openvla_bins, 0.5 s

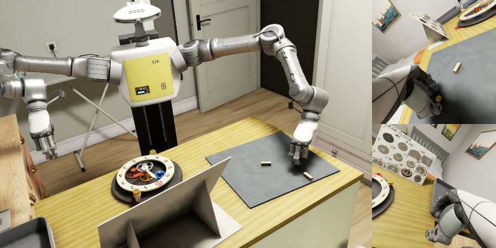R -470 96 1098, 12 87 47, 25 44 -86, 38, tips 14 23 134, 26 78 135, 7 78 136, -11 43 71. L 425 128 1178, 11 87 48, 57 -45 69, 31, tips 15 -27 134, 25 -74 136, 6 -74 135, -11 -44 71. Base. Camera 762, -11 -87 -48

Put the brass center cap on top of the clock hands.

128 128 128 128 128 128 94 128 128 128 128 128 128 128 128 128 128 128 128 129 138 133 128 128 128 49 129 123 128 128 132 128 128 132 128 128 128 128 128 128 128
